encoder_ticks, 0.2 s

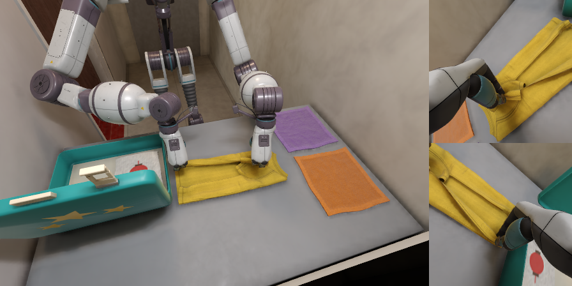R joints 57 36 -62 107 30 -88 62, 623 -92 36, -24 -3 -97, 97 -8 -23, 0, tips 21 47 154, 25 66 155, 9 56 78. L joints 42 17 -18 96 20 -92 0, 718 189 66, -21 15 -97, -93 28 24, 0, tips 21 -45 154, 25 -64 155, 9 -56 79. Torso joints 525. Base. Camera 1086 -107 690, -61 21 -76, 31 95 2
2693,2453,1342,3269,2384,1051,2759,0,21,47,154,25,66,155,9,56,78,2526,2240,1848,3136,2273,1003,2051,0,21,-45,154,25,-64,155,9,-56,79,525,0,0,2048

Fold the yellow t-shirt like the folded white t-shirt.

2700,2452,1336,3257,2397,1057,2756,0,24,76,142,30,38,143,9,56,78,2530,2238,1853,3104,2306,1027,2017,0,24,-73,144,30,-38,144,9,-56,79,525,0,0,2048
